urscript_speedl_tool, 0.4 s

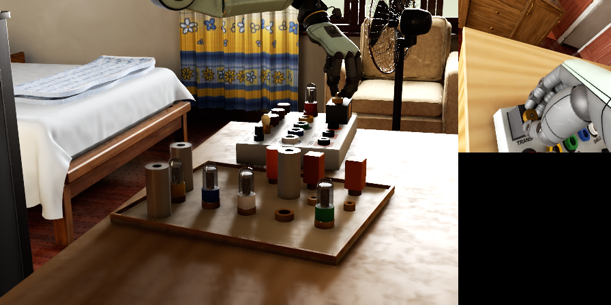R 264 320 1603, 0 100 -1, 52 -1 -85, 16, tips 18 37 148, 31 73 150, 8 72 149, -13 52 67. Camera 433, -1 28 96, 100 2 0

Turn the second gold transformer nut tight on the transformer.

speedl(in_tool([0.001, -0.001, 0.000, -0.01, 0.01, -0.04]), a=5)
rq_move(222)
set_thumb([-0.009, -0.031, 0.007])
set_index([0.000, 0.013, 0.004])
set_middle([0.000, 0.006, 0.002])
set_ring([0.000, 0.000, 0.000])
